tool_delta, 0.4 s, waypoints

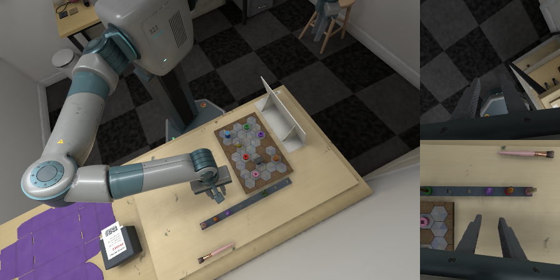R -76 758 93, 6 98 -19, -95 0 -30, 36. L 417 723 825, 0 100 -1, 1 -1 -100, 42. Base. Camera 1700, -13 91 38, 99 14 0

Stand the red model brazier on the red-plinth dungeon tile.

R570534524502501487500 L501500500500500500500
